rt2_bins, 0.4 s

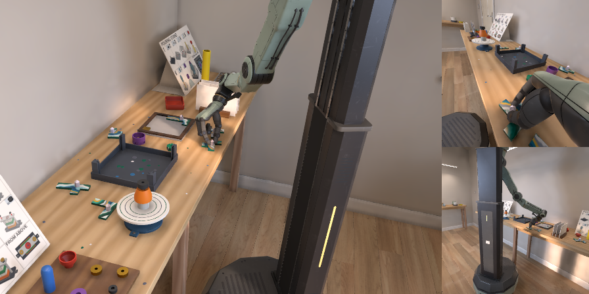R 225 -356 828, -12 44 -89, 96 27 0, 2, tips 20 40 149, 22 70 150, 8 52 88, -13 49 78. Base. Camera 516 1171 1678, -19 -85 -49, -98 17 8

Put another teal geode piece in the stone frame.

0 130 126 148 128 128 121 254 128 129 127 128 128 128 128 128 125 128 128 125 128 128 128
